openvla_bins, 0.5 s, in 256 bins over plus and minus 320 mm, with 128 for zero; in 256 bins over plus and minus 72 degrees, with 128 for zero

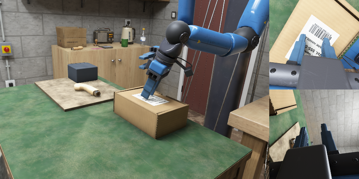R 35 -113 907, -65 31 -69, -1 -91 -40, 30. L 47 11 759, -38 82 43, 44 -25 86, 36. Base. Camera 1179, 6 -94 -33

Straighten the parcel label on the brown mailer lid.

128 128 128 128 128 128 82 120 128 138 128 128 128 98 128 128 128
